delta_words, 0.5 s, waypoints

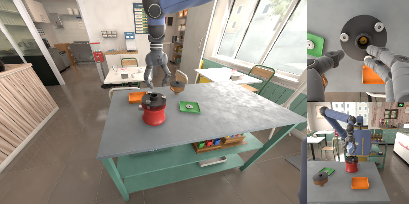R 16 250 545, 1 100 1, -99 1 -12, 46, tips 0 -41 177, 15 28 178, -15 26 178. Camera 1336, 0 57 82, 100 0 0

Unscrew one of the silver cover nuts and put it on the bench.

R left 13 up 2 near 19 tipnear 1 close 19t500514499i500491499m500492499
